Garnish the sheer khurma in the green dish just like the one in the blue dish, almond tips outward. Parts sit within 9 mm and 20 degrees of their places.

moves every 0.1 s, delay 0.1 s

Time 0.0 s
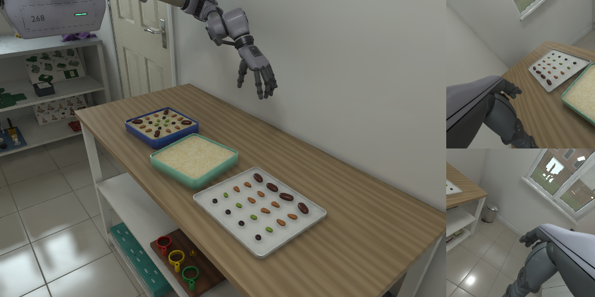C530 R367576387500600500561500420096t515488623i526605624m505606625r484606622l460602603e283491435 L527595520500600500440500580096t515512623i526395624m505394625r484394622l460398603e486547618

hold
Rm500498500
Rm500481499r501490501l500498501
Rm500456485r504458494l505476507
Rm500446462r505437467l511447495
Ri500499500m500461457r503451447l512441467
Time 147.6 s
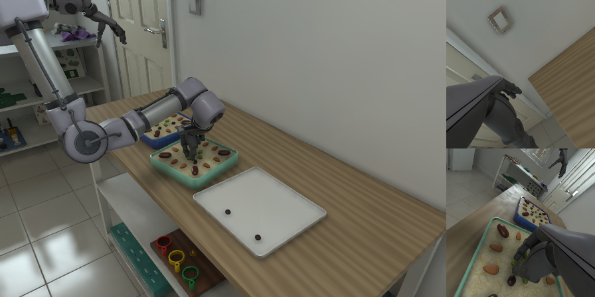C530 R478637484500600500451500587001t515534625i521557626m505543571r489540563l473538557e424590424 L383586634500600500419500441096t515512623i526395624m505394625r484394622l460398603e284537595

Rt500497500i500504500
Rt501494500i501507500m500500501r500500501l500500501
Ri501507500m500500502r500500502l500500502
Rm500500502r500500502
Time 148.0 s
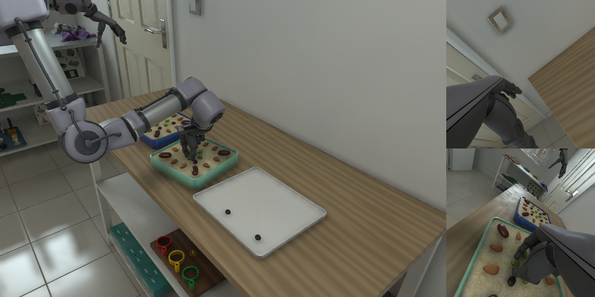C530 R478637484500600500451500587005t515532625i522560626m505543571r489540563l473538557e424590424 L383586634500600500419500441096t515512623i526395624m505394625r484394622l460398603e284537595

Rt500498499m500500502r500500502
Rl500500501
Rt500501500
R500497500t500504500i500497499m500500499r500500499l500500499
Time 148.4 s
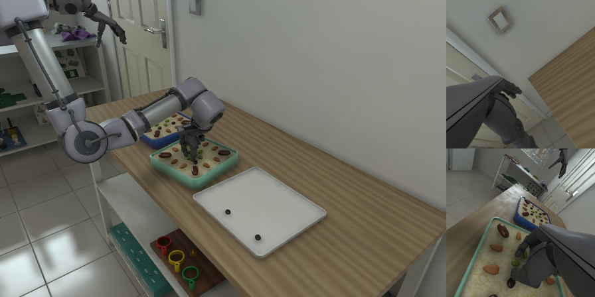C530 R478637484500600500451500587010t515528624i522564626m505543574r489540566l473538559e424590424 L383586634500600500419500441096t515512623i526395624m505394625r484394622l460398603e284537595

R500490500m500500498r500500498
R502485497500504500500t500499500i500501500m500500501r500500501l500500501
R505485490500511501500i500502501r500500501
R508488484500517501500l500500501
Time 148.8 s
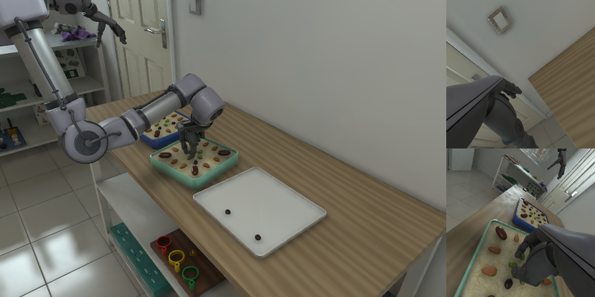C530 R478633484500600500453500588007t515531624i522562625m505543573r489540565l473538558e424590422 L383586635500600500419500441096t515512623i526395624m505394625r484394622l460398603e284537595

R510491481500520500500
R510494481500519500500
R510496480500519500500
R511497479500520500500
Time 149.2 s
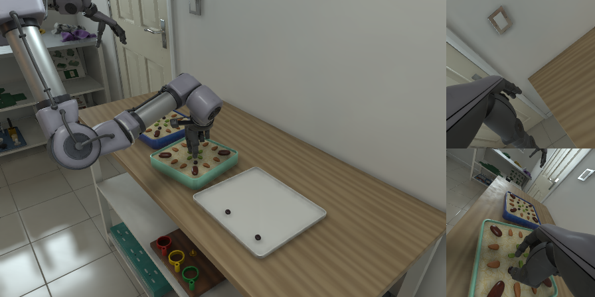C530 R482629477500600500477500597010t515529624i522564626m505543575r489540566l473538560e425585408 L383586634500600500419500441096t515512623i526395624m505394625r484394622l460398603e284537595

R511498479500520500500
R510499480500519499500
R510499480500519499500
R510500480500520500500
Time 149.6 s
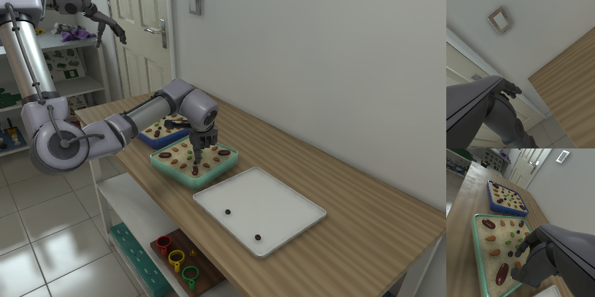C530 R486628468500600500504500600010t515529624i522564626m505543575r489540566l473538559e424578394 L383586634500600500419500441096t515512623i526395624m505394625r484394622l460398603e284537595

R511500480500519500500
R511500480501519500500
R510500479500520499500
R510500479500520499500
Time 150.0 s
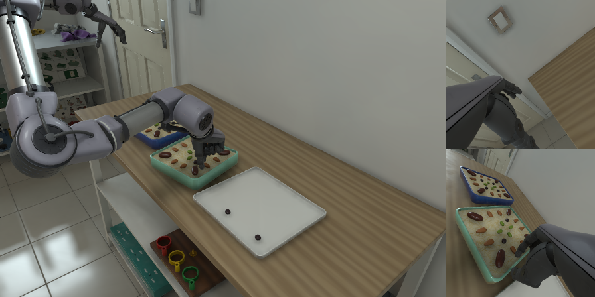C530 R491628460499600500532500595010t515529624i522564626m505543575r489540566l473538559e424571384 L383586634500600500419500441096t515512623i526395624m505394625r484394622l460398603e284537595

R510501480500519500500
R511501480500519500500
R511500480500520500500
R510500480500520500500
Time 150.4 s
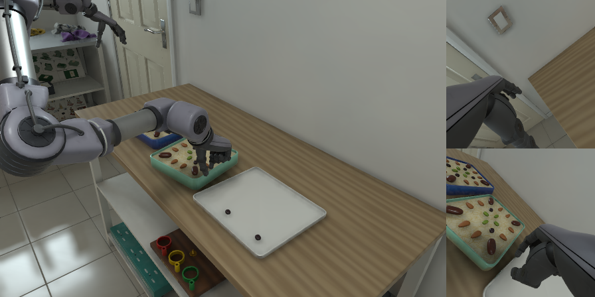C530 R495628451499600500557500582010t515529624i522564626m505543575r489540566l473538559e422565378 L383586634500600500419500441096t515512623i526395624m505394625r484394622l460398603e284537595

R510501480500519500500
R510502480500519499500
R511502480500519499500
R511502479500520500500
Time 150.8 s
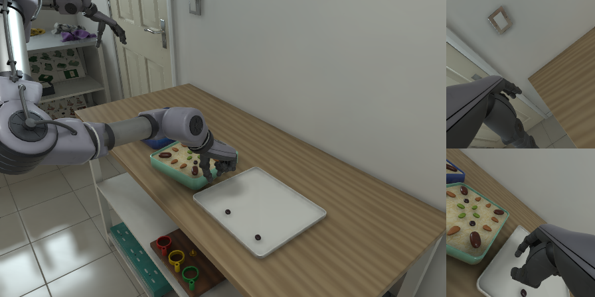C530 R499628443500600501578500563010t515529624i522564626m505543575r489540566l473538559e421561374 L383586634500600500419500441096t515512623i526395624m505394625r484394622l460398603e284537595

R511503480500520500500
R510505480499520500500
R509507481499519500500
R510508481500520500500
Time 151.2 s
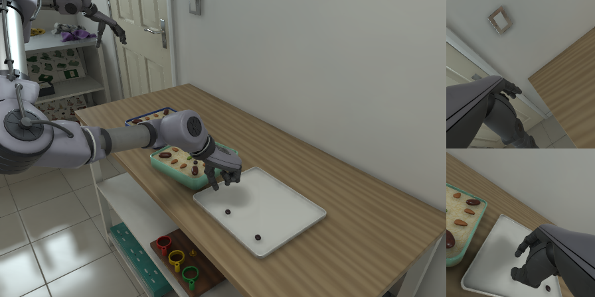C530 R504630434500600500592500539010t515529624i522564626m505543575r489540566l473538559e420561373 L383586634500600500419500441096t515512623i526395624m505394625r484394622l460398603e284537595

R509510482500520500500
R507510486500516500500
R503507494
R501502498499502499500
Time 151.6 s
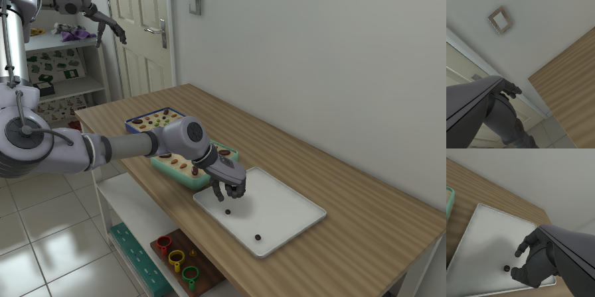C530 R507633427499600501599501513010t515529624i522564626m505543575r489540566l473538559e418565376 L383586634500600500419500441096t515512623i526395624m505394625r484394622l460398603e284537595

R500500500
R500500500500500500500
hold
hold
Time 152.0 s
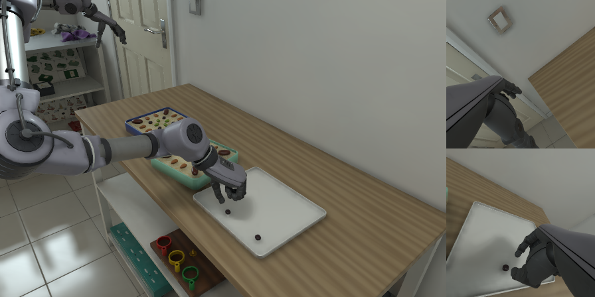C530 R507634427500600500599500511010t515529624i522564626m505543575r489540566l473538559e418566377 L383586634500600500419500441096t515512623i526395624m505394625r484394622l460398603e284537595

R500515501500502500500
R499529503500503500500
R498528505
R499516502t500501500i500497500
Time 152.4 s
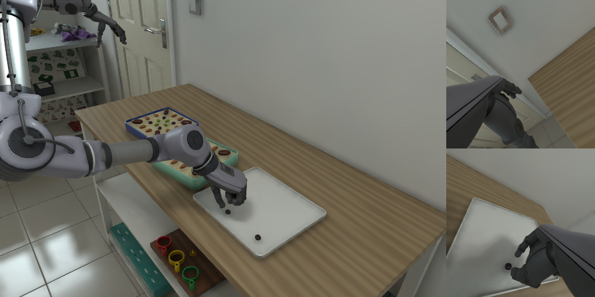C530 R507640427500600501600500509010t515529624i522564626m505543575r489540566l473538559e415572382 L383586634500600500419500441096t515512623i526395624m505394625r484394622l460398603e284537595

R501506499t500505500i500494499
R500503499i500494499
R500501500t500504500i500495500
Rt500504500i500496500
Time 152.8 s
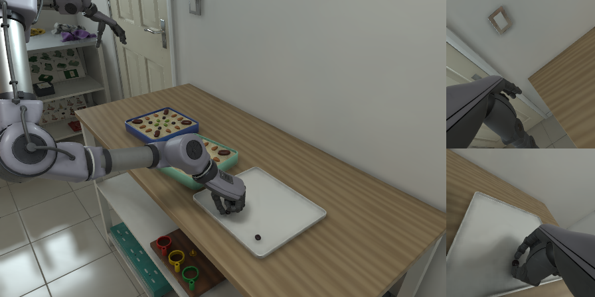C530 R507644428500600500600500509004t515532624i521559625m505543575r489540566l473538559e414576386 L383586634500600500419500441096t515512623i526395624m505394625r484394622l460398603e284537595

Ri500496500
Rt500502499i500497499m500500499
Ri500498499m500500498r500500498l500500499
Rm500500497l500500498
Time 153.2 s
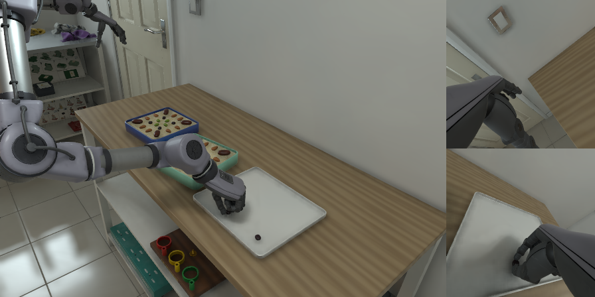C530 R507644428500600500600500509001t515534625i521557626m505543574r489540566l473538559e414576386 L383586634500600500419500441096t515512623i526395624m505394625r484394622l460398603e284537595

R500499500
R500493500
R499485501500499500500
R496476507500493500500
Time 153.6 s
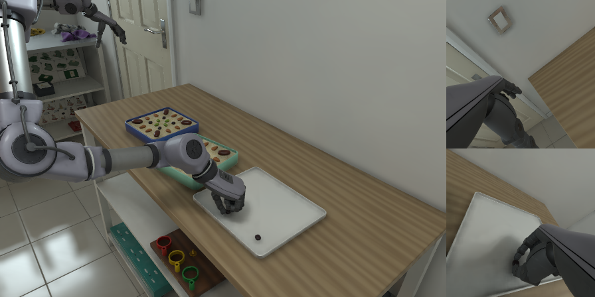C530 R507643428500600500600500509001t515534624i521557625m505543572r489540564l473538558e414575385 L383586634500600500419500441096t515512623i526395624m505394625r484394622l460398603e284537595

R491471515500486500500m500500499r500501499l500501499
R486472523500482500500
R483478528500481500500
R480486532500481500500
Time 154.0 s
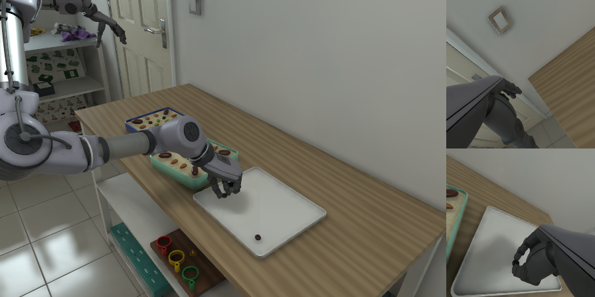C530 R504632433500600500597500525001t515534624i521557625m505543571r489541563l473538557e416567378 L383586634500600500419500441096t515512623i526395624m505394625r484394622l460398603e284537595

R480492534500481500500
R479496535500481501500
R479498535500481501500
R479499535501481501500
